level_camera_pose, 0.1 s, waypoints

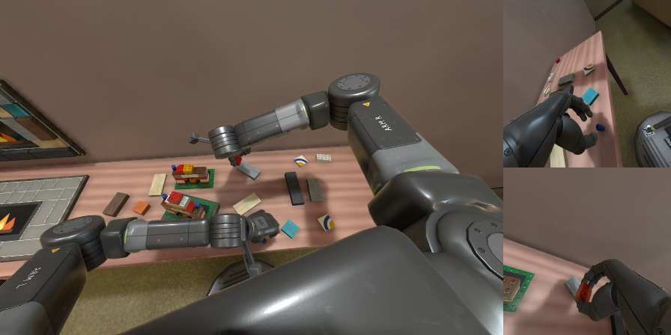R -58 525 417, 0 100 -1, 24 1 97, 26, tips 15 26 124, 24 67 125, 6 67 125, -10 43 56, -22 41 51. L 41 604 159, 0 100 0, -87 0 -49, 29, tips 15 -25 124, 23 -69 125, 6 -69 125, -10 -40 66, -22 -39 60. Base. Head -20 54. Camera 663, 0 81 59, 100 0 0
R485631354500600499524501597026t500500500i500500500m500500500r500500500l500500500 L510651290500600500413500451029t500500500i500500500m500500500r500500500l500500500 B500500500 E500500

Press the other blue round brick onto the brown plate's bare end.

R471632352499600500513500599012t502520494i499490497m500490496r500499500l501499501 L511653289500600500412500452028r500500501 E501499
